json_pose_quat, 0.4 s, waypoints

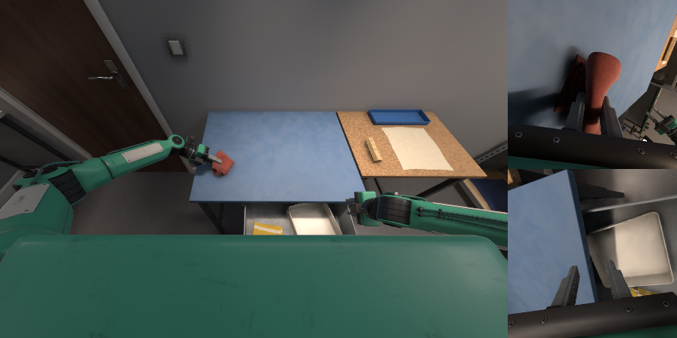R 359 -380 265, 39 1 -92, -92 -1 -39, 39. L 597 177 224, 0 -78 -62, 0 -62 78, 20. Base. Head 0 57. Camera 124 0 908, 54 0 -84, 0 -100 0
{"right": {"position": [0.359, -0.380, 0.265], "rotation": [0.143, -0.697, 0.689, -0.139], "gripper": 0.039}, "left": {"position": [0.597, 0.177, 0.224], "rotation": [0.435, 0.900, -0.002, -0.001], "gripper": 0.020}, "base": [0.000, 0.000, 0.000], "head": [0.001, 0.999]}

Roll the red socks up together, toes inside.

{"right": {"position": [0.359, -0.381, 0.264], "rotation": [0.142, -0.698, 0.688, -0.138]}, "left": {"position": [0.597, 0.198, 0.243], "rotation": [0.437, 0.899, -0.001, 0.000], "gripper": 0.037}, "base": [0.000, 0.001, 0.000], "head": [-0.010, 1.002]}
